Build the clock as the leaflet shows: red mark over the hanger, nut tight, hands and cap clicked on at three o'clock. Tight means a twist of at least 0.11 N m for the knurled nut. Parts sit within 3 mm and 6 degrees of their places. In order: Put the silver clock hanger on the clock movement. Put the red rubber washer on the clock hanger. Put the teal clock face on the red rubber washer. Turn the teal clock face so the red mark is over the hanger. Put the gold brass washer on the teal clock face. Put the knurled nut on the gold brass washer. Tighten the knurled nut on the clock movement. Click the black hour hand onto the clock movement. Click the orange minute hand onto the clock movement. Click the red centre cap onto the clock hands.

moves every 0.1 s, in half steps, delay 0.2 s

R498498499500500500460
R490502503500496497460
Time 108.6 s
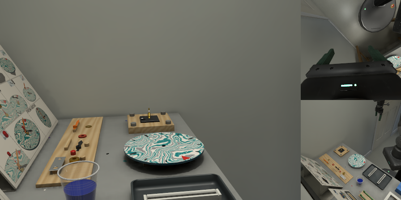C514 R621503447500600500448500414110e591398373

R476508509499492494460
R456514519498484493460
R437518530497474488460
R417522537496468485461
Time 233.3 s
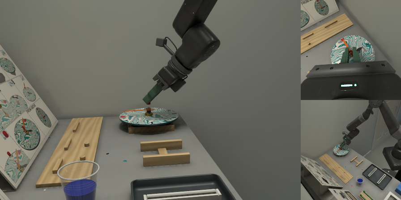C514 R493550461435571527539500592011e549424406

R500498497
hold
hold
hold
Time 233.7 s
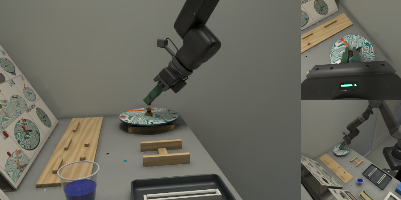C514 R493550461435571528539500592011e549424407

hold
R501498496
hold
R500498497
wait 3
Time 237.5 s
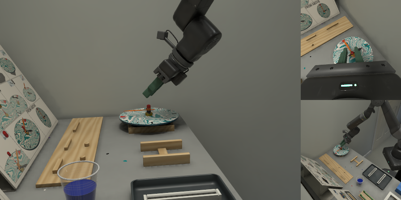C514 R494543460435571528539500592022e550420403

R535442454500500500540
R528454463500500500532
R518470473
R510480483
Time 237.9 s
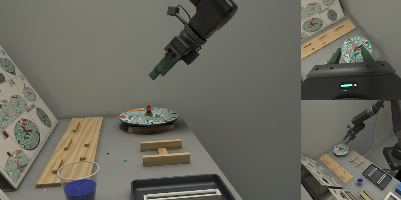C514 R501528450435571528539500592062e558408388

R506490492
hold
hold
R500500497
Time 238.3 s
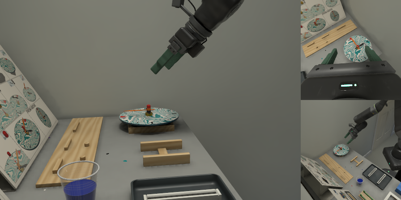C514 R503525447435571528539500592090e562405383

hold
hold
hold
hold
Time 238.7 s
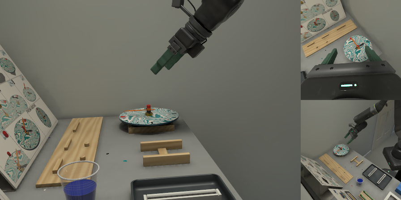C514 R503525447435571528539500592090e562405383

hold
hold
hold
hold
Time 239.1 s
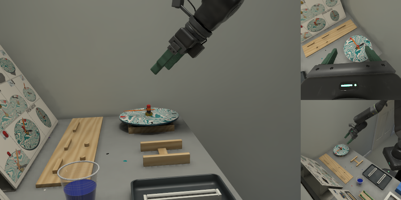C514 R503525447435571528539500592090e562405383

done
